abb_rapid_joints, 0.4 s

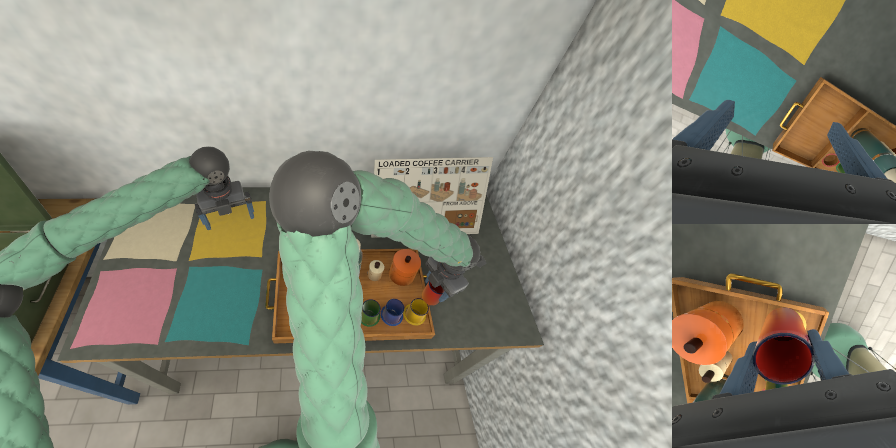R joints 147 1 118 128 -136 -43 -10, 396 -652 1006, 0 0 -100, -99 -13 0, 55. L joints 105 13 -85 90 104 -98 78, 737 -146 1127, 0 0 -100, 0 -100 0, 110. Torso joints 573. Base. Camera 120 -213 1902, 53 -22 -82, -34 -94 3
T_ROB_R: MoveAbsJ [147.3,1.5,118.1,128.1,-135.7,-42.8,-10.5], vmax, fine, tool0;
T_ROB_R: g_MoveTo 54.5;
T_ROB_L: MoveAbsJ [105.0,13.4,-85.5,89.5,104.2,-97.8,77.7], vmax, fine, tool0;
T_ROB_L: g_MoveTo 110.0;
Set_torso [573.5];
Set_base [0.0,0.0,0.0];

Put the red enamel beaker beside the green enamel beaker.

T_ROB_R: MoveAbsJ [148.7,-6.3,123.3,135.1,-132.1,-41.8,-8.0], vmax, fine, tool0;
T_ROB_R: g_MoveTo 44.5;
T_ROB_L: MoveAbsJ [104.9,13.3,-85.5,89.5,104.2,-97.8,77.8], vmax, fine, tool0;
Set_base [0.0,0.1,0.0];
